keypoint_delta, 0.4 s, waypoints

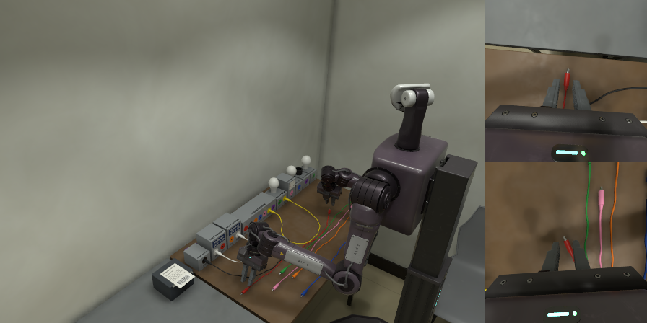R 436 1069 1574, 20 94 28, 82 0 -58, 22. L 10 1076 1054, -22 94 -26, -77 0 64, 22. Base. Camera 1132, 0 47 88, 100 1 0

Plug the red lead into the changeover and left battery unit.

R509508485480501498482501522 L497526498502500499494500504 B500500500
